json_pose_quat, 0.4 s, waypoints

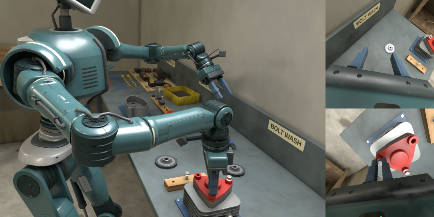R 534 -226 130, 6 0 -100, -15 99 -1, 12. L 556 216 249, 61 -36 -70, -51 -86 -1, 60. Base. Camera 494 -891 606, -14 92 -37, 98 17 5
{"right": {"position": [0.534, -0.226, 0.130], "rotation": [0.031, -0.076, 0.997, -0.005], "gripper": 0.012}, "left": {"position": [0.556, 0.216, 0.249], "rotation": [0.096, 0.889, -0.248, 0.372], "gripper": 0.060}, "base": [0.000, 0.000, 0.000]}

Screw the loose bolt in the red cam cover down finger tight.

{"right": {"position": [0.534, -0.227, 0.130], "rotation": [0.032, 0.193, 0.981, 0.003], "gripper": 0.000}}
